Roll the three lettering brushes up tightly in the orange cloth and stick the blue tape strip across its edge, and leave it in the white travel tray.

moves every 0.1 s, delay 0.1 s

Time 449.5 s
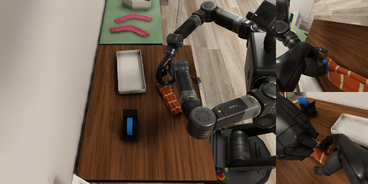C547 R541758510530576443407510464064t515507624i524586625m506586625r490540566l479539560e603710603 L544750502469594513461500408000t515462623i516446624m507456566r490459560l479459554e557702398

hold
hold
hold
R501501500
R501502500
R501502500 L500497499
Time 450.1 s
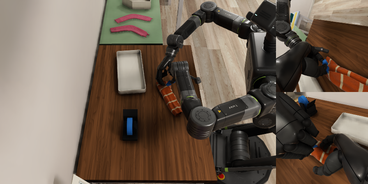C547 R541759510530576443407510464064t515507624i524586625m506586625r490540566l479539560e603710603 L544750502469594513461500408000t515462623i516446624m507456566r490459560l479459554e557702398

L500496498
R501499499 L500495498
L501494498
L500494498
L500494498
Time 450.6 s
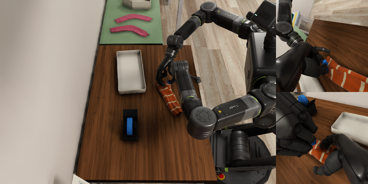C547 R541760509530576443407510464064t515507624i524586625m506586625r490540566l479539560e603710603 L544748501469594513461500408000t515462623i517446624m507456566r490459560l479459554e558701397

L500494498
L500495498
L500497499
hold
hold
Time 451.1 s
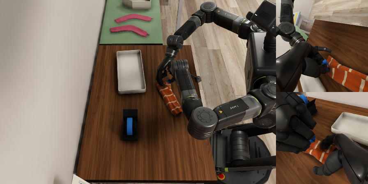C547 R541760509530576443407510464064t515507624i524586625m506586625r490540566l479539560e603710603 L543746500469594513461500408000t515462623i516446624m507456566r490459560l479459554e558700397

hold
R500493502
R498487504
R494485508500500498500
R490488512499500496500
R487489514498500496500
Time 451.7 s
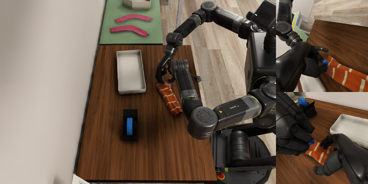C547 R539755512532575443408511464064t515507624i524586625m506586625r490540566l479539560e603710603 L543746500469594513461500408000t515462623i516446624m507456566r490459560l479459554e558700397

R486491516497500496500
R486491516498500495500
R487492515498500495500
R492494509
hold
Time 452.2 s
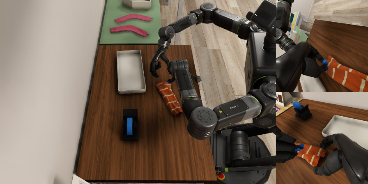C547 R532751520538570439409517463064t515507624i524586625m506586625r490540566l479539560e602711602 L543746501469594513461500408000t515462623i516446624m507456566r490459560l479459554e558700397

hold
hold
Rt500499500i499501500m500499500
R500499500t500495501i498506501m499489498
Rt500488500i495513500m498467480
Rt500484499i493516499m499461461
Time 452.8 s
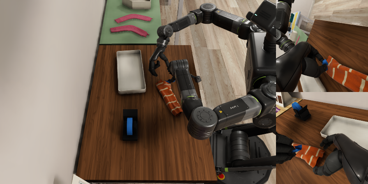C547 R531751520538570439409517463065t515504625i522590626m506580624r490540566l479539560e602711601 L543746501469594513461500408000t515462623i517446624m507456566r490459560l479459554e558700397

Rt500486498i493513498m501471457
Ri496507498
Rm501497489
Rm500499494
hold
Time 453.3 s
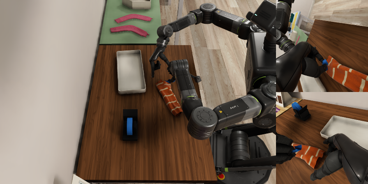C547 R531751520538570439409517463070t515488623i515603624m506543578r490540566l479539560e602711601 L543746501469594513461500408000t515462623i517446624m507456566r490459560l479459554e558700397

hold
hold
hold
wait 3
R506499494e500495501 L495504497500508500500
R512499489501500502500 L489510494500516500500
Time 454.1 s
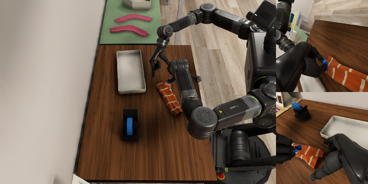C547 R532751519538570439409517463070t515488623i515603624m506543575r490540566l479539560e602711602 L542747500469594514457499410000t515462623i517446624m507456566r490459560l479459554e558702397

R513499487502500502500 L486514492500519500500
R513499486502500502500 L487513493501517500500
R514500486501500502500 L491511495501512500500
R513500488501500502500 L495508497500507500500
R509499493 L499507499
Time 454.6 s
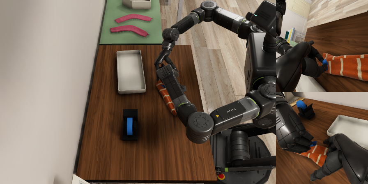C547 R539752513535573441408515464070t515488623i515604624m506543575r490540566l479539560e603708603 L537754497474594522435500424000t515462623i517446624m507456566r490459560l479459554e557710398

R504499497500500501500 L500507500e500501501
L501507500
L501506500
L501507500
L501506499
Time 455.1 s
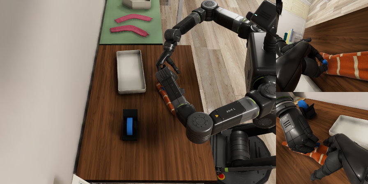C547 R539752512534573441408514464070t515488623i515604624m506543575r490540566l479539560e603708603 L537758498474594522435500424000t515462623i517446624m507456566r490459560l479459554e557711398

L501504499
hold
hold
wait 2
R504503494
R506507488
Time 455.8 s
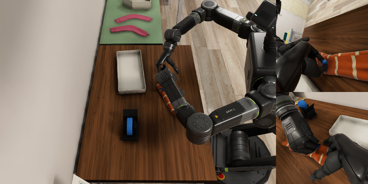C547 R539752512534573441408514464070t515488623i515604624m506543575r490540566l479539560e603708603 L537759497474594522435500424000t515462623i517446624m507456566r490459560l479459554e557711398

R507509487501500500500
R507509489
R505508491
R505508493
R504506495
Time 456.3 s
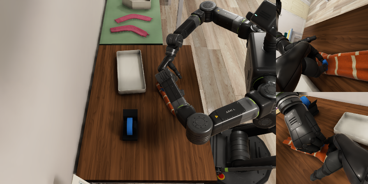C547 R542757506535574442408515464070t515488623i515604624m506543575r490540566l479539560e601709601 L537759497474594522435500424000t515462623i516446624m507456566r490459560l479459554e557711398

R503505497
R502504497
R502504498
hold
R501500500
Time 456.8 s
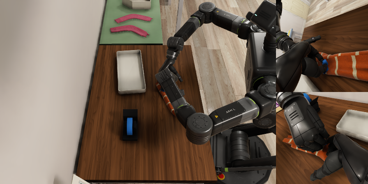C547 R543760504535574442408515464070t515488623i515604624m506543575r490540566l479539560e600710601 L537759497474594522435500424000t515462623i517446624m507456566r490459560l479459554e557711398

hold
hold
hold
R501500499500500501500
R502502499
L502499500
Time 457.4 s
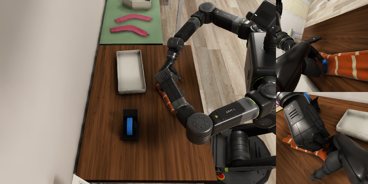C547 R543761504534574442408514464070t515488623i515604624m506543575r490540566l479539560e600710601 L537759497474594522435500424000t515462623i517446624m507456566r490459560l479459554e557711398

L504499501
Ri500502499 L506498501
L506498501
Ri500503499 L505499500500500501500
L505499500
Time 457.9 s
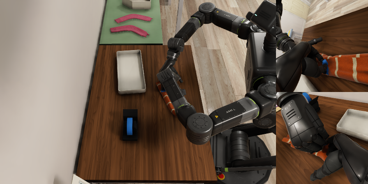C547 R544761504534574442408514464069t515488623i515603625m506543575r490540566l479539560e601710601 L539759498474594522435500424000t515462623i517446624m507456566r490459560l479459554e557711398

Ri500505498 L505499501
Ri500501499 L505499501
hold
hold
Ri500503499
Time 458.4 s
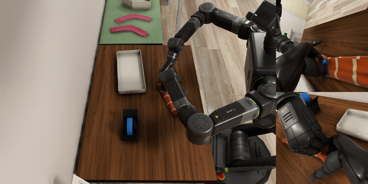C547 R544761504534574442408514464069t515488623i515602625m506543575r490540566l479539560e601710601 L540759498474594522435500424000t515462623i517446624m507456566r490459560l479459554e558711398

hold
hold
hold
R503495500499500500500
R505492500
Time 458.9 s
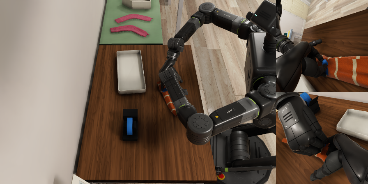C547 R544760504534574441408514464070t515488623i515604624m506543575r490540566l479539560e601710601 L540759498474594522435500424000t515462623i517446624m507456566r490459560l479459554e558711398

R507495501e502495502
R507499501500499500500
R505502501
R503503500
R502502500
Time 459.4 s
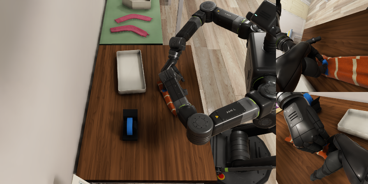C547 R546760505535573441408514463070t515488623i515604624m506543575r490540566l479539560e602709602 L540759498474594522435500424000t515462623i517446624m507456566r490459560l479459554e558711398

hold
hold
hold
R501500500
R501502500
R500503500
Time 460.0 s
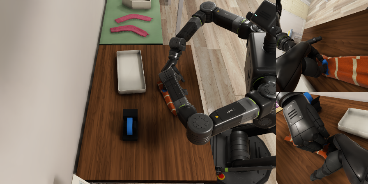C547 R546761505535573441408514463070t515488623i516604624m506543575r490540566l479539560e602710602 L540759498474594522435500424000t515462623i517446624m507456566r490459560l479459554e558711398

R500504500
R501499500
Ri498503499
hold
Ri499503499
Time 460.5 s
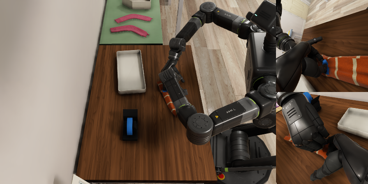C547 R546761505535573441408513463071t515488623i515605624m506543575r490540566l479539560e602710602 L540759498474594522435500424000t515462623i516446624m507456566r490459560l479459554e558711398

hold
Ri499502499
Lr500499499
Lt500501500i500499500m500500501r500500501l500500501
Lt500508501i499491501m500500502r500500502l501501502
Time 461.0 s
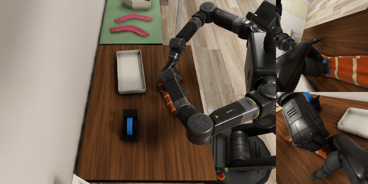C547 R546761505535573441408513463071t515488623i515605624m506543575r490540566l479539560e602710602 L540759498474594522435500424000t515462623i517446624m507456566r490458559l479459554e558711398

Ri499502499 Lt500514501i499484501m500500507r500503504l501502503
Lt500514501i499484501r500502504l500501502
Li499490501m500500505l500500502
Lr500500502l500500502
hold
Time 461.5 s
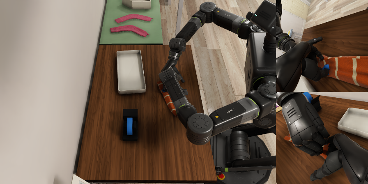C547 R546761505535573441408513463071t515488623i515605624m506543575r490540566l479539560e602710602 L540759498474594522435500424020t515477624i515428626m507456574r491461565l479461558e558711398

Lr500499501l500500502
L501499499i500501500r500499501
Ri500503499
hold
L501498499
hold
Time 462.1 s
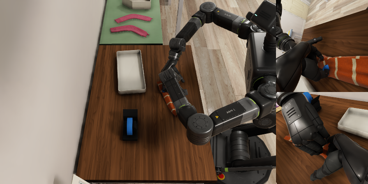C547 R546761505535573441408514463072t515488623i515608623m506543575r490540566l479539560e602710602 L540759498474594522435500424020t515478624i515429626m507456574r491460566l479461559e558711397

hold
Ri500499500 L502496498
L503493497
Ri500499500 L503491496
Ri500499501 L502490495
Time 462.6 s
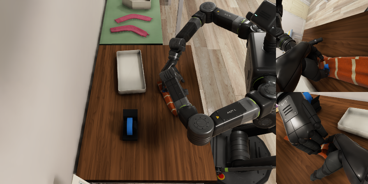C547 R546761505535573441408514463072t515488623i515607623m506543575r490540566l479539560e602710602 L541757497474594522435500424020t515478624i515429626m507456574r491460566l479461559e558710396

L502490495
L502491496
Ri499499501 L502494497
hold
hold
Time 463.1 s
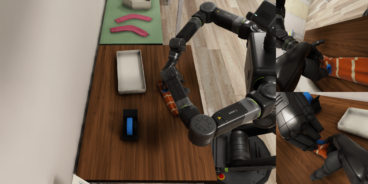C547 R546761505535573441408514463071t515488623i515606624m506543575r490540566l479539560e602710602 L541754495474594522435500424020t515478624i515429626m507456574r491460566l479461559e559709394

Ri500499500
hold
L501499500500499500500
Ri499503499 L503498497499493498500
Ri499505498 L505498493498486496500
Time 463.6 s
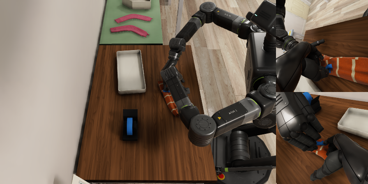C547 R546761505535573441408513463069t515488623i515602625m506543575r490540566l479539560e602710602 L542754494474594520438500421020t515478624i515429626m507456574r491460566l479461559e559709394

Ri499505498 L505498490497483494500
L505497490497482494500e505490490
Ri500504498 L505498490497482494500e505489491
Ri500505498 L505498491497482494500
L504499491498482494500
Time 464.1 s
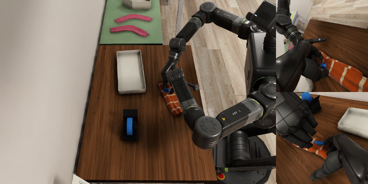C547 R546761505535573441408514463070t515488623i515604624m506543575r490540566l479539560e602710602 L544753489480598507467500406020t515478624i515429626m507456574r491460566l479461559e562704388

Ri500505498 L503500492498482494500
L502502492499481494500
L501503493500481494500
L501504493500482494500
L501504493500482495500
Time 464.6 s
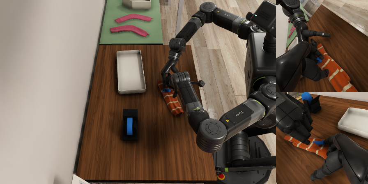C547 R546761505535573441408514463071t515488623i515606624m506543575r490540566l479539560e602710602 L545755484490600501501501400020t515478624i515429626m507456574r491460566l479461559e565703384

L500504493500481495500
L500505493501481494500e504498496
L501505494501484495500
L501505496500487496500
L501506497500492498500
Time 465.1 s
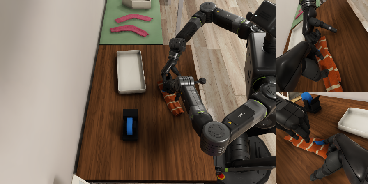C547 R546761505535573441408514463071t515488623i515606624m506543575r490540566l479539560e602710602 L545758481499600500531500405020t515478624i515429626m507456574r491460566l479461559e567703381

L501507499
L501507499
L501507500
hold
hold
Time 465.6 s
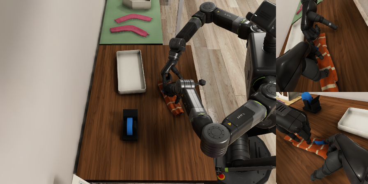C547 R546761505535573441408514463071t515488623i515606624m506543575r490540566l479539560e602710602 L545762481500600500534500406020t515478624i515429626m507456574r491460566l479461559e567705381

L501499500
hold
hold
L501501500
L500503500
L500505500
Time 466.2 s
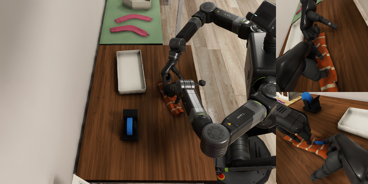C547 R546761505535573441408514463071t515488623i515606624m506543575r490540566l479539560e602710602 L545762481500600500533501406020t515478624i515429626m507456574r491460566l479461559e567705381

L501499500
Ri500501500
Ri500499500 Li500499500
hold
hold
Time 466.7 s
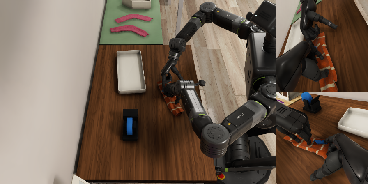C547 R546761505535573441408514463071t515488623i515606624m506543575r490540566l479539560e602710602 L545762481500600500533501406020t515478624i515429625m507456574r491460566l479461559e567705381

hold
hold
hold
R502496500 L501500500i499499500
R503493500501501500500
R505494499
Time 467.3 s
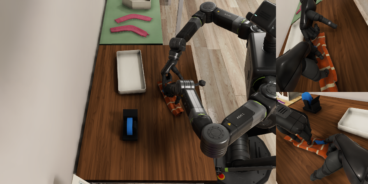C547 R547760505534574442408514463071t515488623i515605623m506543575r490540566l479539560e602709602 L545762481500600500533501406020t515478624i515429625m507456574r491460566l479461559e567705381

R507498499
R506502500
R503503500 L500500500
R502500500
R502495500
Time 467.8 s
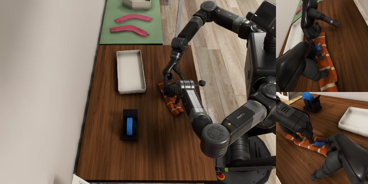C547 R549761505534574442408514464071t515488623i515605623m506543575r490540566l479539560e603709603 L545762481500600500533501406020t515478624i515429625m507456574r491460566l479461559e567705381

R505495501
R507499502
R506502502
R503504502
hold
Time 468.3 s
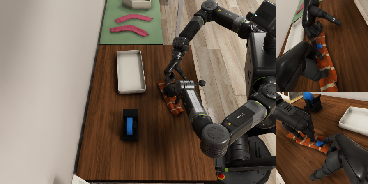C547 R551761505534574442408514464071t515488623i515605623m506543575r490540566l479539560e604709604 L545762481500600500533501406020t515478624i515429625m507456574r491460566l479461559e567705381

hold
hold
Li501500500
hold
R501497500
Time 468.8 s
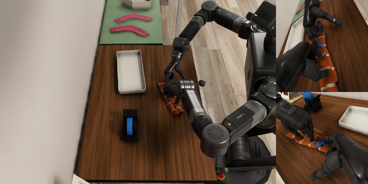C547 R551761505534574442408514464071t515488623i515605623m506543575r490540566l479539560e604709604 L545762481500600501533501406020t515478624i515429625m507456574r491460566l479461559e567705381

R502494500
R504495499499500500500 Li499499500
R507498498
R507501499
R504503500
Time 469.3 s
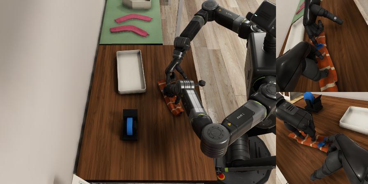C547 R553760505534573441408514464071t515488623i515605623m506543575r490540566l479539560e605709605 L545762481500600500533501406020t515478624i515429625m507456574r491460566l479461559e567705381

R502501500
R502496500
R503495501
R505498503
R505502503
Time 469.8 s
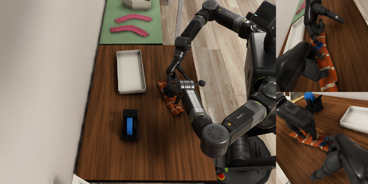C547 R554760506534573441408514464071t515488623i515605623m506543575r490540566l479539560e606709606 L545762481500600500533501406020t515478624i515429625m507456574r491460566l479461559e567705381

R504503501
R502500500
R502496500
R504496501
R505498502e502495502 Li500500501
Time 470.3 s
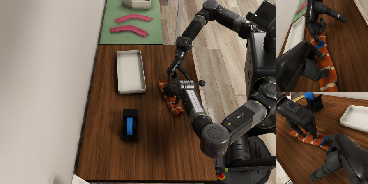C547 R555760506534573441408514464071t515488623i515606623m506543575r490540566l479539560e607709606 L545762481500600500533501406020t515478624i515429625m507456574r491460566l479461559e567705381

R505502502
R503504500
hold
R501502500
hold
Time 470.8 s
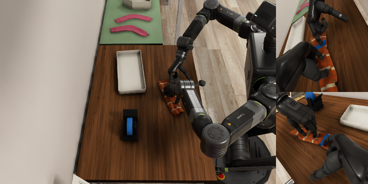C547 R556761507534573441408513464071t515488623i516606623m506543575r490540566l479539560e608708607 L545762481500600501533501406020t515478624i515429626m507456574r491460566l479461559e567705381

Li500499500
Ri498500500
Li500499499
hold
Ri498499500
Ri497498500 Li499499500
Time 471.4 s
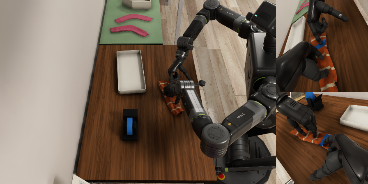C547 R556761507533573441408513464071t515488623i516605624m506543575r490540566l479539560e608708607 L545762481500600500533501406020t515478624i515429625m507456574r491460566l479461559e567705381

Ri497497500 Li499498500
Ri497497500 Lt500495499i500502500
Ri497496501 Lt501494499i501504500m500500497r499500497l500500498
Ri498494502
Ri498493502 Lt500497500i500504500m500500497l501500497
